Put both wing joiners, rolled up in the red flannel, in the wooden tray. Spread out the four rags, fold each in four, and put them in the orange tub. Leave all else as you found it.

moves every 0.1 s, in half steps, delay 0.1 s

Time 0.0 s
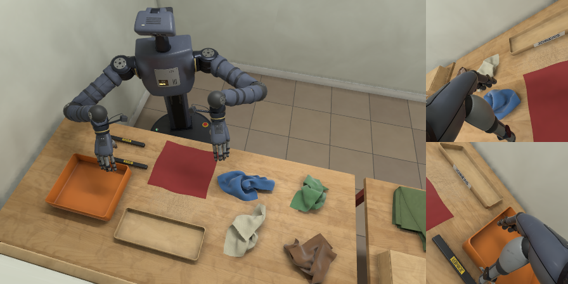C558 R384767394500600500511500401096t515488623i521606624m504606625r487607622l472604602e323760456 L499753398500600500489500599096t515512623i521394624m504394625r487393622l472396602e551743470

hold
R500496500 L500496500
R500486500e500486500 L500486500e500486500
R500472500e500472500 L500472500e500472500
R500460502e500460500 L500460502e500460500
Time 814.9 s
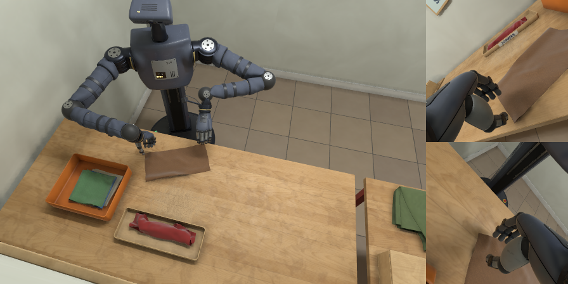C558 R412783415503596473515526595036t515522624i521572626m504572625r488573622l472574609e340733436 L481783430499598481511519598036t515478624i521428625m504428625r487428621l472425609e562741487

R501484494506514497500 L498482496508514495500
R503484492506512497500 L498484496508512497500
R501484492506512497500 L498486496506510497500
R502486496506510497500 L500486498506510497500
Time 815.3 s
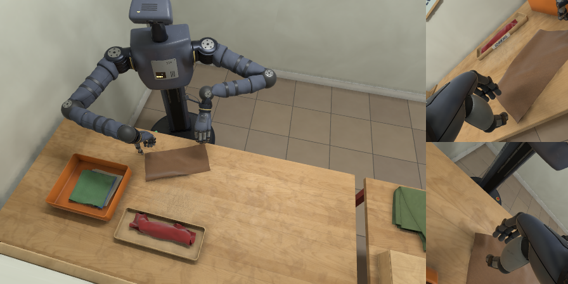C558 R412780413502597478524521595036t515522624i521572626m504572625r488573622l472574609e340733436 L481780429501599487521513597036t515478624i521428625m504428625r487428621l472425609e563737486

R500490496504508498500 L500488498506508497500
R502492496504506498500 L500490498504506500500
R502494498502504500500 L498496500502504500500
R500498500500502500500 L500498500
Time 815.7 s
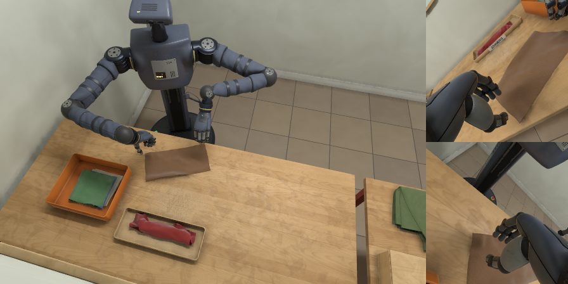C558 R412778413503598481530518594036t515522624i521572626m504572625r488573622l472574609e340732436 L481778429501599490526509596036t515478624i521428625m504428625r487428621l472425609e563735486

R500500500
L500500500
Rt500499500i500501500m500501500r500501500l500501500 Lt500502500i500498500m500498500r500498500l500498500
R504500496502504500500t500490500i500509500m500509500r500510500l501509500 L496502498500504500500t500510500i500490500m500489500r500489500l501493500
R511500491502510500500t500483500i500517500m500517500r500515500l500517499 L492502497500510500500t500517500i500483500m500483500r500484500l501486500
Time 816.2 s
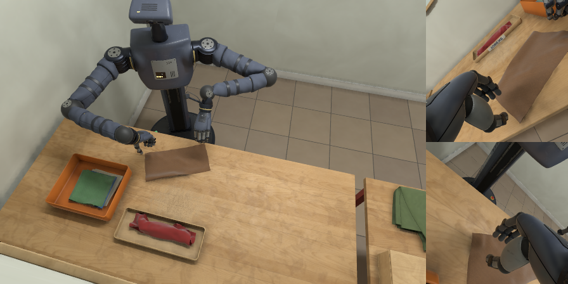C558 R412778412502598481531518593036t515522624i521572626m504573625r488573622l472575609e340732436 L480778429501599490527509596036t515479624i521427625m504428625r487427621l472425609e563735486

R517502486504514500500r500515500l500514499 L486502495502514500500r500486500
R521504482504518500500 L483504493502518500500i500493500
R524504478504520500500r500503500 L479504492502522500500t500503500l500497499
R526504478506522499500e521498490 L479504492504524500500
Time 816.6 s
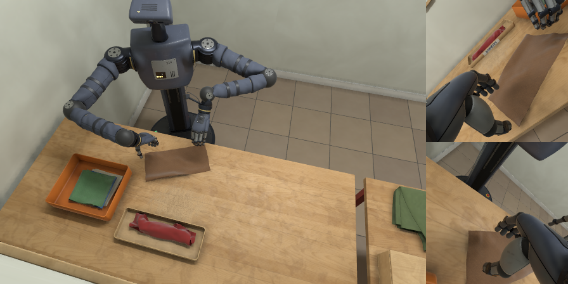C558 R415778410501599483540515590068t515505625i521589626m504589625r488589622l472591608e343733435 L478778428500600491536508593069t515495624i521411626m504411625r487411622l473411609e562735485

R528504477506524499500e521496490 L477502492504524500500
R526502478504524500500 L477502492502524500500
R526502478504522500500 L477504492502524500500e493496487
R526502478506522499500 L477504492502524502500e493492487
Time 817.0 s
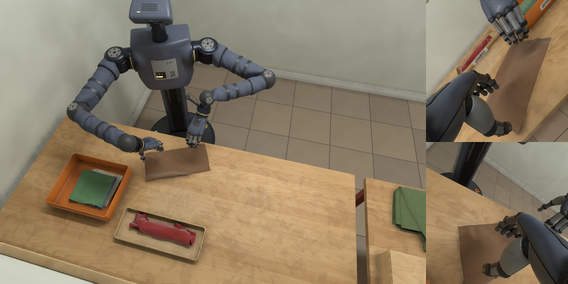C558 R421779405498599487555512583070t515504624i521589626m504589625r488590622l472591608e348733432 L473779426500600493552506585070t515496624i521411626m504411625r487410622l473409609e561735482

R526504478506522499500 L479504492502524502500
R526506478506522499500 L479504492502524500500
R528504475504524500500 L477502492502522500500
R526504478504524500500 L477502492504522500500
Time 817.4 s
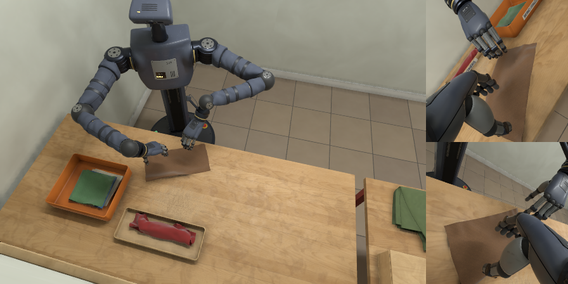C558 R427780400497600492568508573070t515504624i521589626m504589625r488590622l472591608e353734431 L468780425498600495567505574070t515496624i521411626m504411625r487410622l473409609e559734478

R526504480504522500500 L477504492502524500500
R526506480504522498500 L477506492502524500500
R529508483504524498500 L475510492502524500500
R531510489502524498500 L473510492502524500500
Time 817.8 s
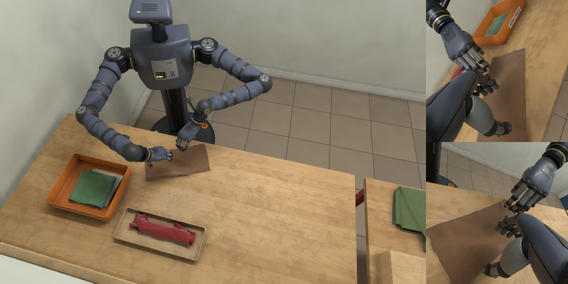C558 R433781396496600497580505560070t515504624i521589626m504589625r488590622l472591608e357735429 L463781423498600498579503561070t515496624i521411626m504411625r487410622l473409609e555734474

R531512491500522498500 L473512492500524500500
R534514493500522496500 L473514492500524500500
R534514493500524496500e508502497 L473514492500524498500
R532514493500524498500 L473512490500524498500
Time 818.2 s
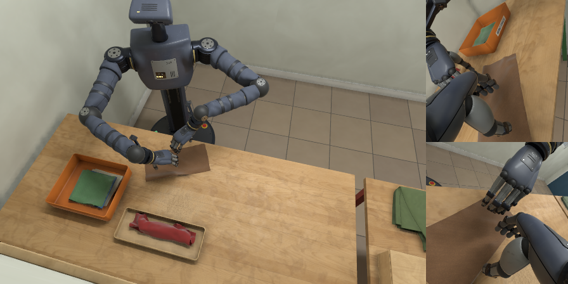C558 R440783393497600499589503546070t515504624i521589626m504589625r488590622l472591608e360737429 L457784421498600499589502546070t515496624i521411626m504411625r487410622l473409609e551736469

R532512493500524498500 L473512490502522500500
R534514493502524496500 L473514490502522500500
R532522493502522496500 L473522492500524498500
R530532493500520498500 L475532492500522498500
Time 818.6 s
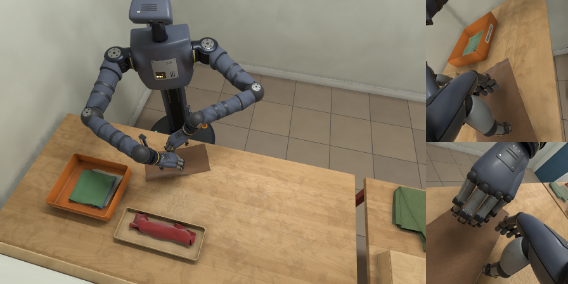C558 R447786392499600500596501529070t515504624i521589626m504589625r488590622l472591608e362738429 L452786419499600500595501530070t515496624i521411626m504411625r487410622l473409609e545738463

R520540494500516498500 L482540496500516500500e479514486
R510546497 L492546497e488518495
R504544500 L498544500500502500500
R502534502 L500534502
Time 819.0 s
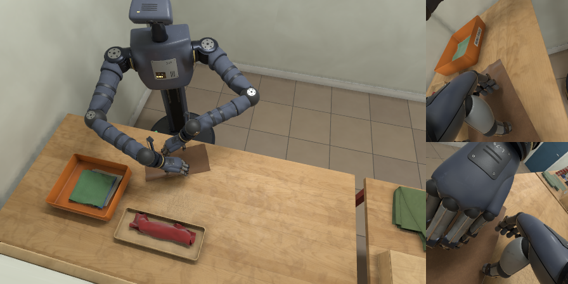C558 R451795391500600501598500518070t515504624i521589626m504589625r488590622l472591608e364742429 L448795418500600500598500518070t515496624i521411626m504411625r487410622l473409609e540742460

R500520500 L500520500
R498506500
hold
hold
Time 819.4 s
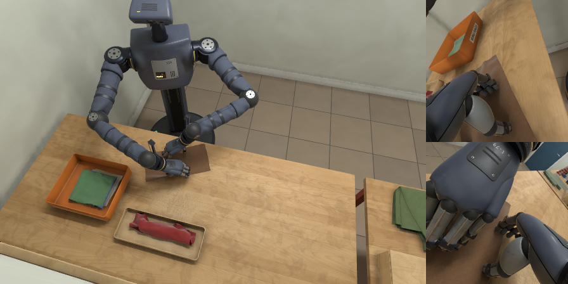C558 R452800391500600500598500518070t515504624i521589626m504589625r488590622l472591608e365744429 L448800418500600500598500518070t515496624i521411626m504411625r487410622l473409609e540744460

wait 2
R500502500 L500502500
R500504500 L500506500
R500504500 L500508500
R500504500 L500506500
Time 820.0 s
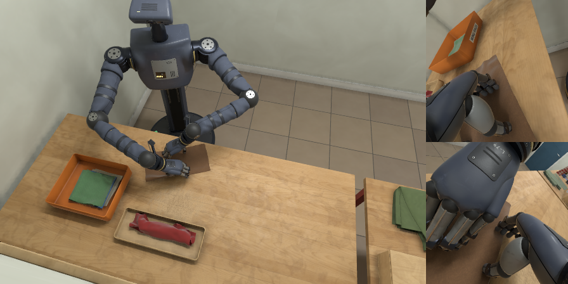C558 R451800391500600500598500518070t515504624i521589626m504589625r488590622l472591608e365745429 L448800418500600500598500518070t515496624i521411626m504411625r487410622l473409609e539745460

L500506502
R500502502 L500508502
R500504500
Lm501500501
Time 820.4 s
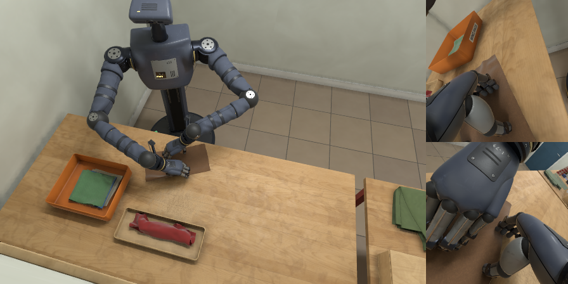C558 R451801391500600500598500518070t515504624i521589626m504589625r488590622l472591608e365745430 L448801418499600500598501518070t515496624i521411626m504411625r487410622l473409609e540745460

R500506500
hold
hold
Rt500503500i500499500m500497500r500498500l501495501 Lt500496500i500501499m500502500r500503500l500502500
Rt500505500i500497500m500495500r500495500l500491501 Lt500493500i500504500m500505500r500505500l500505500
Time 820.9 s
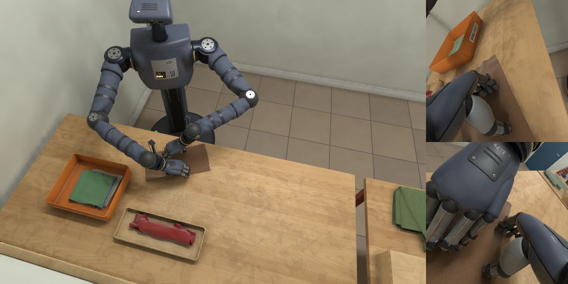C558 R452801391501600500598499518070t515504624i521589626m504589625r488590622l472591608e365745430 L448801418499600499598501518070t515496624i521411626m504411625r487410622l473410609e540745461

R498506498 Li500505500r500505500l499504500
Rt500505500i500496500m500495500r500495500l500494500 Lt500494500i500506500m500505500r500505500l499500499
Rt500505500m500495500r500495500l500495500 L502508500t500494500i500505500m500505500r500505500l499497498
R500508500t500505500i500496500m500495500r500495500l500495500 Lt500494500i500505500m500505500r500505500l499497498
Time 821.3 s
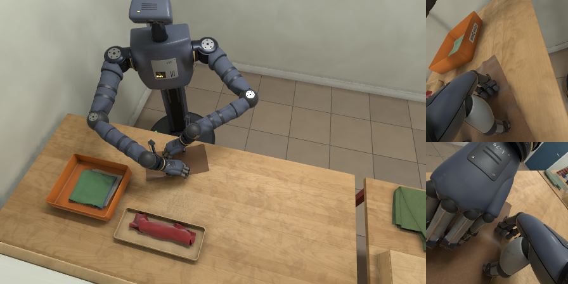C558 R451801391501600500598499518063t515507624i521586626m504584625r488584622l472581609e365745430 L448801418499600499598501518061t515491624i521416625m504416625r487417622l473417611e540745460

Rt500505500i500496500m500495500r500495500l500495500 Li500505500m500505500r500505500l499492498
Rt500506500i500496500m500495500r500495500l500495500 Lt501495500i500505500m500505500r500505500
Ri500495500m500495500r500495500l500495500 Lt501495500i500505500m500505500r500505500
Rt500506500m500495500r500495500l500495500 Li500505500m500505500r500505500
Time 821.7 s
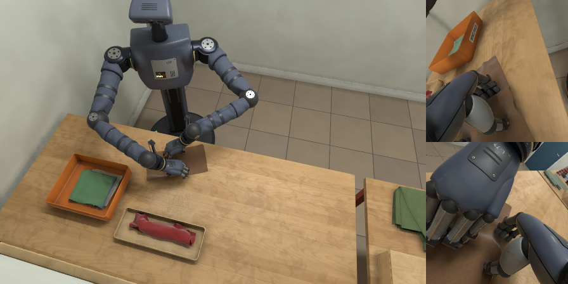C558 R452801391501600500598499518055t515510624i521582626m504579625r488577622l472574609e365745430 L448801418499600500598501518052t515487624i521419625m504421625r487423622l472411609e540745460

Rt500506500i500495500m500495500r500495500l500495500 Lt500495500i500505500m500505500r500505500
Ri500495500m500495500r500495500l500495500 Li500505500m500505500r500505500
Rt500506500i500495500m500495500r500495500l500495500 Lt500496500i500505500m500505500r500505500
Ri500494500m500495500r500495500l500495500 Lt500496500i500505500m500505500r500505500
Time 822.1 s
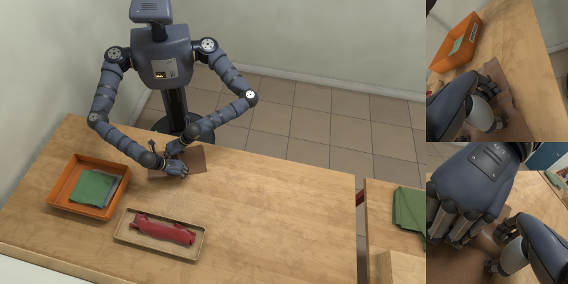C558 R452801391501600500598499518046t515514624i521577626m504573625r488571622l472568609e365745430 L448801418499600500598501518043t515483624i521423625m504427625r487429622l472410609e540745460

Rt500506500m500495500r500495500l500495500 Li500505500m500505500r500505500
Rt500506500i500494500m500495500r500495500l500495500 Lt500496500i500505500m500505500r500505500
Rt500506500i500494500m500495500r500495500l501495500 Li500505500m500505500r500505500
R498508498t500506500i500494500m500495500r500494500l501495500 Lt501496500i500505500m500505500r500505500
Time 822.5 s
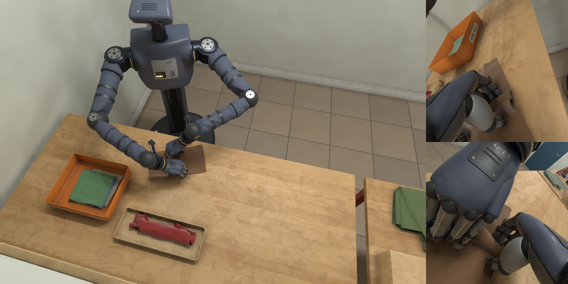C558 R452801391501600500598499518036t515518624i521572626m504567625r488565622l472562609e365745430 L448801418499600500598501518035t514480624i521428625m504433625r487435622l472410609e539745460

Rt500506500i500493500m500495500r500494500l500495500 Lt501496500i500505500m500505500r500505500
Rt500506500i500493500m500495500r500494500l500495500 Lt500496500i500505500m500505500r500505500
R500508498t500506500i500493499m500495500r500494500l500495500 Lt500496500i500505500m500505500r500506500
Rt500506500i500493499m500495500r500494500l500495500 Lt500496500i500505500m500505500r500506500
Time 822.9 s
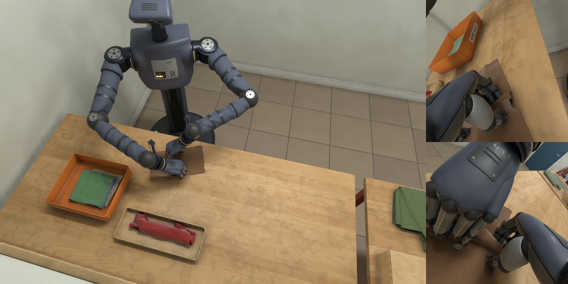C558 R452801391501600500598499518024t515524625i521565626m504560625r488557622l472555609e365745430 L448801418499600500598501518026t515477624i521434625m504438625r487441622l472410609e539745460

Rt500507500i500493500m500495500r500494500l500495500 Lt500495500i500505500m500505500r500506500
Rt500507500m500495500r500494500l500496500 Li500505500m500506500r500506500
Rt500508500i500495500m500495500r500494499 L502508500t501495500i500505500m500506500r500506499
Rt500508499i500493499m500495500 Lt501495500i500505500m500506500r500506499
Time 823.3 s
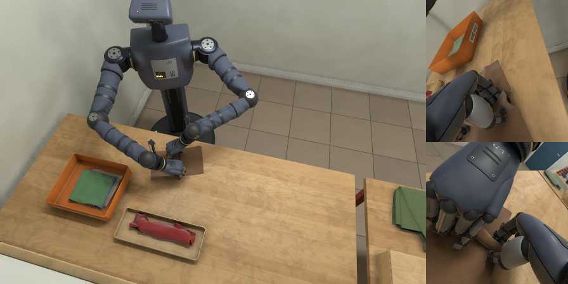C558 R452801391500600500598500518012t515530625i521558626m504554625r488550622l472549609e365745430 L447801418499600500598501518017t514474624i521440625m504445626r487448622l472410609e539745460

Rt500508500i500493500m500495500 Lt501495500i500505500m500506500
Rt500508500i500493500m500495500 Lt501494500i500505500m500506500
Rt499507500i500493499m500496500 Lt501493500i500505500
Rt500507498m500498499 L502510500t501492500i500505500
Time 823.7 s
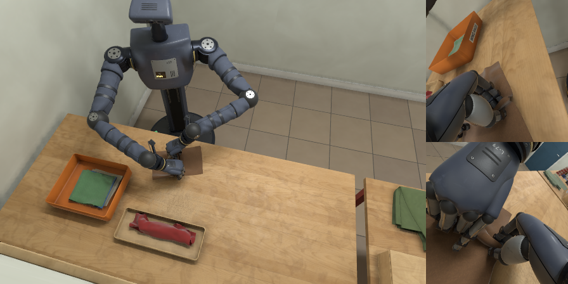C558 R452800391501600500598499518001t516535626i521553626m504550626r488547621l472549609e365745430 L447801418500600499598501518008t514471625i521446626m504451626r487453622l472410609e539745460

Rt500513496i499491497m500495498 Lt501497499i500506499m500501499
R498508498t501519494i499489496m501494497 L502510500i500506499
R498508498t501521493i499488496m501494497 Lt501489497m501504498
R498510498 L502508500t502483496i500505498m501505498
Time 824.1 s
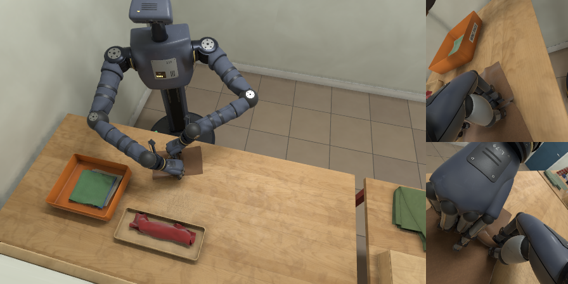C558 R452800391500600500598500518000t515535626i521551626m504549626r488547621l472549609e365745430 L448801418500600499598500518004t514470625i521450625m503451626r487453622l472410609e539745460

Lt502479494i499506497m501506498
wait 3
R498508498
hold
L502510500
hold
R498510498
L500508500
hold
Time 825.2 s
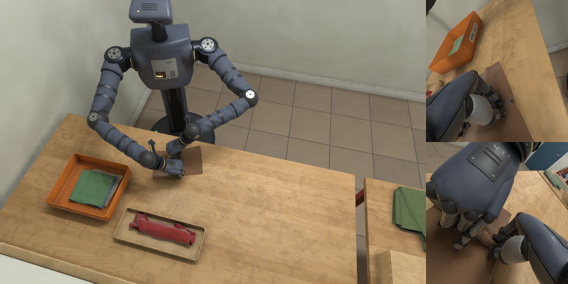C558 R452800391501600500598499518000t516536626i522551626m504549626r488547621l472549609e365745430 L448801418500600499598500518001t514469625i520453624m504452626r487453622l472410609e539745460

hold
L502510500
hold
hold
L502508500
hold
L502510500
hold
R498508498
hold
R498510498
hold
hold
L502508500
hold
L500510500
hold
R498508498
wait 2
R498500498 L502500500
R498490498 L502490500
R500476498 L500478500
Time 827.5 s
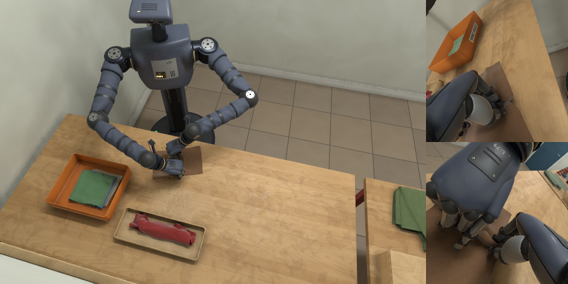C558 R451800391500600500598500518000t516536626i522551626m504550626r488547621l472549609e365745430 L448800418500600500598500518001t514468625i520453624m504452626r487453622l472410609e539745460

R500466500m500493497 L500468502
R500462502 L500462502
R500460500 L500460500
R500460500 L500460500
